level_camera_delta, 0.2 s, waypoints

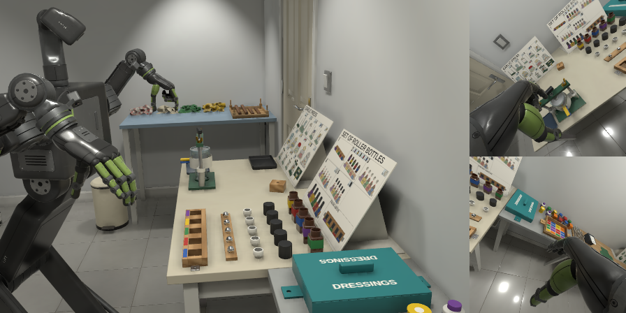R -260 284 756, 0 100 0, 98 1 -19, 96, tips 15 -12 123, 21 106 124, 4 106 125, -13 107 122, -28 104 102. L -283 269 1667, 0 100 -2, -100 0 2, 47, tips 15 -4 124, 15 -89 125, 6 -43 74, -10 -40 65, -22 -39 59. Base. Camera 597, -1 28 96, 100 3 0

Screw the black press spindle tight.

done
